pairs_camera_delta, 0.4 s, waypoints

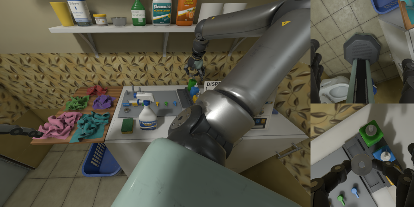R 259 -211 735, 12 39 91, 91 33 -26, 28, tips 0 -25 144, 23 77 145, 0 21 146, -23 78 145. L -392 134 262, 0 74 68, 49 -59 64, 126, tips 0 76 145, 23 -74 147, 0 -74 147, -23 -74 147. Base. Head -61 42. Camera 1408, 0 -74 -68

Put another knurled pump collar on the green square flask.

R: position x=+37 y=-12 z=+24 rotation rx=+3.0 ry=-4.1 rz=-11.6 grip=-15 thumb thumb_x=+0 thumb_y=+16 thumb_z=-5 index index_x=+0 index_y=+0 index_z=+0 middle middle_x=+0 middle_y=-22 middle_z=-9 ring ring_x=+0 ring_y=+0 ring_z=+0 | L: position x=+0 y=+1 z=+0 rotation rx=+0.1 ry=+0.0 rz=+0.0 | base forward=+0 left=+0 turn_left=+0.0
